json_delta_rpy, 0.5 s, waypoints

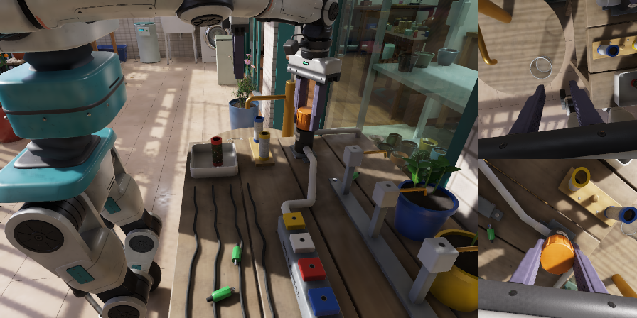R 597 -8 92, 0 0 -100, -44 90 0, 48. L 440 195 174, 0 0 -100, 0 -100 0, 44. Camera 361 -684 401, 7 85 -52, 100 -9 -1

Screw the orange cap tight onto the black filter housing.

{"right": {"position": {"x": 1.0, "y": 0.0, "z": -0.1}, "rotation": {"roll": 0.0, "pitch": 0.0, "yaw": -68.0}, "grip": 0.29}, "left": {"position": {"x": 0.3, "y": 0.1, "z": -0.2}}}
